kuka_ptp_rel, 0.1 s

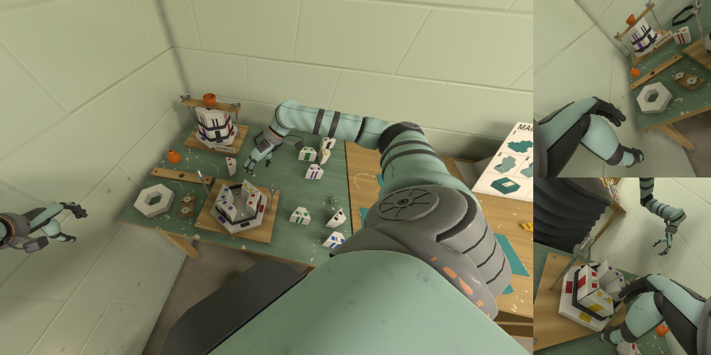R joints 40 69 -42 103 126 -75 -41, 431 -246 168, 7 1 -100, 0 100 1, 54, tips 13 6 105, 18 72 106, 4 72 105. L joints 30 57 -23 113 76 -84 47, 487 260 192, 0 0 -100, -94 34 0, 50, tips 13 -8 105, 17 -71 106, 4 -71 105. Torso joints 303. Base. Head -33 50. Camera 92 -41 644, 49 -35 -80, -54 -84 4

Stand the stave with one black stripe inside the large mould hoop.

R: PTP_REL {A1 -3.56, A2 2.74, A3 2.20, A4 -0.49, A5 -1.45, A6 4.37, A7 -0.06}
R: GRIP(55.8)
L: PTP_REL {A1 -0.01, A2 0.00, A3 0.02, A4 -0.04, A5 0.01, A6 0.04, A7 -0.06}
L: GRIP(51.1)
